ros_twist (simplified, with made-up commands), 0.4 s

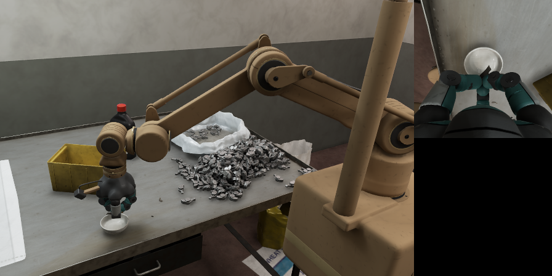R 358 636 62, 0 0 -100, 94 -34 0, 4, tips 0 -14 108, 9 5 110, -11 7 110. Camera -459 860 680, 77 -47 -42, -50 -86 5

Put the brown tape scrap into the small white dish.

twist: {linear: {x: -0.001, y: 0.004, z: -0.007}, angular: {x: 0.00, y: 0.00, z: 0.00}}
gripper: {position: 0.000}
thumb: {thumb_x: 0.000, thumb_y: 0.000, thumb_z: 0.000}
index: {index_x: 0.000, index_y: 0.000, index_z: 0.000}
middle: {middle_x: 0.000, middle_y: 0.000, middle_z: 0.000}
